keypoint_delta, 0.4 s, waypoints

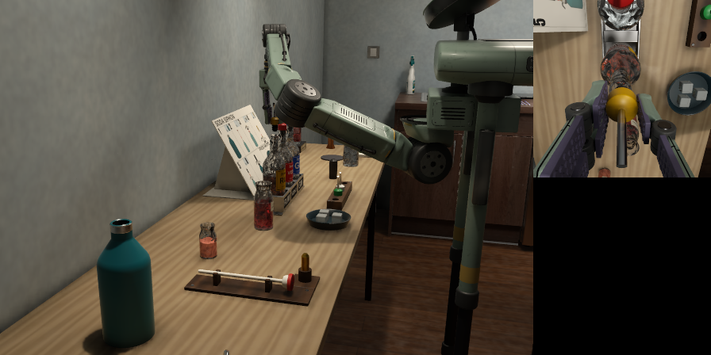R 25 264 1696, 1 100 0, 96 -1 -28, 27. Base. Camera 558, 0 26 97, 100 0 0

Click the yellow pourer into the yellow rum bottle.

R496501500527500491478500505 B500500500
